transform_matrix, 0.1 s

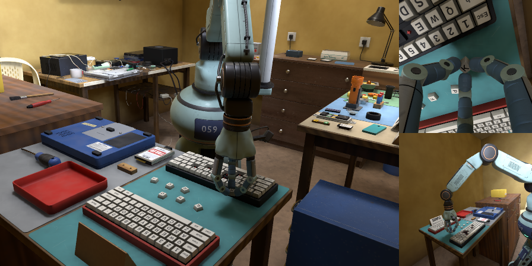R 570 -4 869, 0 0 -100, 100 -8 0, 13, tips 0 -15 146, 12 7 146, -13 7 146. Base. Camera 1238 -121 1257, -93 5 -35, 5 100 3
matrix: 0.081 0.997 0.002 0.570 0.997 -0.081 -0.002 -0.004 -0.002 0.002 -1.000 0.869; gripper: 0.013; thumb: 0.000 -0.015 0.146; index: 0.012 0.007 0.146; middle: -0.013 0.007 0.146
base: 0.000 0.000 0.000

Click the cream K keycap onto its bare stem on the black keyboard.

matrix: -0.252 0.968 -0.006 0.552 0.968 0.252 0.000 -0.009 0.001 -0.006 -1.000 0.881; gripper: 0.000; thumb: 0.000 -0.012 0.146; index: 0.008 0.005 0.144; middle: -0.008 0.004 0.144
